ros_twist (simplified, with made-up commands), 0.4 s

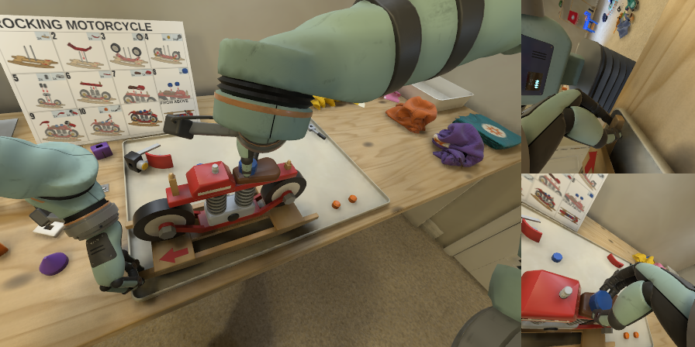R 466 -157 198, 0 1 -100, 85 -53 -1, 24, tips 12 21 104, 20 58 105, 5 57 105. L 415 53 32, -1 -34 -94, 100 -2 0, 0, tips 14 -30 104, 13 -49 105, 5 -38 53. Base. Head -25 31. Camera 237 -39 453, 58 -37 -73, -41 -90 13

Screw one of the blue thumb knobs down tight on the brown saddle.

right_twist: {linear: {x: 0.002, y: 0.000, z: -0.002}, angular: {x: 0.00, y: -0.01, z: -1.70}}
right_gripper: {position: 0.009}
right_thumb: {thumb_x: 0.000, thumb_y: 0.000, thumb_z: 0.000}
right_index: {index_x: 0.001, index_y: 0.003, index_z: 0.002}
right_middle: {middle_x: 0.000, middle_y: 0.000, middle_z: 0.000}
left_twist: {linear: {x: 0.000, y: 0.001, z: 0.000}, angular: {x: 0.00, y: 0.00, z: 0.00}}
left_gripper: {position: 0.000}
left_thumb: {thumb_x: 0.000, thumb_y: 0.000, thumb_z: 0.000}
left_index: {index_x: 0.000, index_y: 0.000, index_z: 0.000}
left_middle: {middle_x: 0.000, middle_y: 0.000, middle_z: 0.000}
cmd_vel: {linear: {x: 0.000, y: 0.000}, angular: {z: 0.000}}
head: {pan: 0.00, tilt: 0.00}
